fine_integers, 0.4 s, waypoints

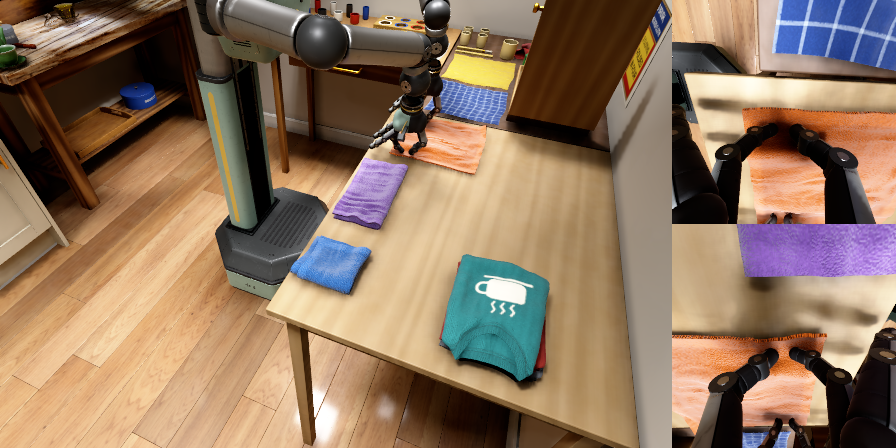R 537 -85 820, -1 17 -98, -100 -7 0, 11, tips 0 -15 145, 23 100 131, 0 14 147, -23 101 131. L 535 118 821, 0 0 -100, 100 -3 0, 12, tips 0 15 145, 23 -103 129, 0 -14 147, -23 -103 129. Base. Camera 731 -1112 1508, -27 66 -70, 92 38 1
53717,-8467,82020,-22059,20580,1923,1116,0,-1532,14456,2303,10019,13136,0,1354,14661,-2303,10066,13100,53521,11831,82083,22560,21813,-15,1173,0,1510,14535,2303,-10283,12885,0,-1434,14683,-2303,-10251,12905,0,0,0

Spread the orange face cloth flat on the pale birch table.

49865,-8670,81817,-21799,20891,1968,1398,0,-1516,14444,2303,10314,12845,0,1655,14664,-2303,10299,12950,49948,11975,82009,22470,21908,-18,1370,0,1613,14534,2303,-10290,12878,0,-1451,14713,-2303,-10334,12814,9,-14,4
